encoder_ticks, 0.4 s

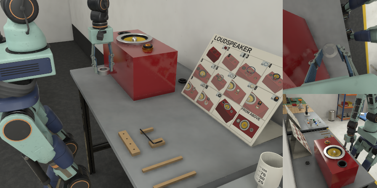R joints -5 25 8 141 -15 14 -60, 324 69 113, 1 0 -100, -100 5 -1, 57. Torso joints 396. Base. Camera 16 -979 549, 38 80 -47, 90 -43 0
1987,2331,2144,3655,1881,2209,1368,57,396,0,0,2048

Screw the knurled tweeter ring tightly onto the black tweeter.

2165,2165,2313,3609,1961,2432,1074,47,396,0,0,2048
